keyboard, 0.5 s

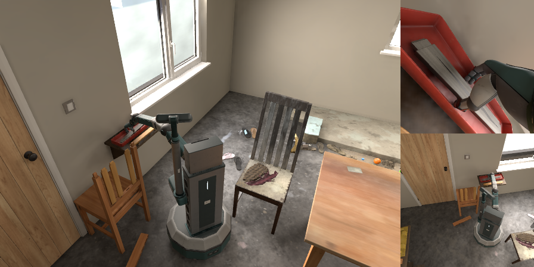R -637 1310 1843, 8 98 18, -92 0 39, 57, tips 16 11 124, 21 83 125, 4 82 126. Base. Camera 2070, 0 58 81, 100 1 0

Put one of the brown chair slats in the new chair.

> d24 r44 s11 e1 x1 thumb 0 3 0 index 0 -6 0 middle 0 -1 0
